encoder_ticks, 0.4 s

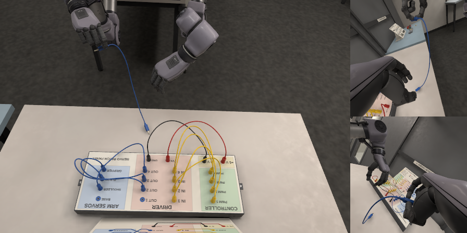R joints 51 -2 111 28 -102 -6, 620 -156 329, 34 28 -90, 78 44 44, 0, tips 15 35 108, 22 55 110, 5 45 63, -12 43 56, -28 40 51. L joints 69 -11 58 34 -107 -37, 663 52 231, -13 -8 -99, -41 91 -2, 31, tips 15 -24 124, 23 -70 125, 5 -70 125, -13 -71 122, -33 -71 109. Torso joints 354. Base. Camera 1287 73 839, -61 3 -79, -1 100 4
2627,2028,3314,2367,887,1979,0,15,35,108,22,55,110,5,45,63,-12,43,56,-28,40,51,2838,1927,2704,2431,828,1623,31,15,-24,124,23,-70,125,5,-70,125,-13,-71,122,-33,-71,109,354,0,0,2048

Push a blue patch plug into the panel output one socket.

2709,1982,3223,2362,939,1938,0,19,54,98,21,38,98,5,45,64,-12,42,56,-27,40,51,2807,1938,2613,2421,953,1636,31,15,-24,124,23,-69,125,5,-70,125,-13,-71,122,-33,-71,109,354,0,0,2048
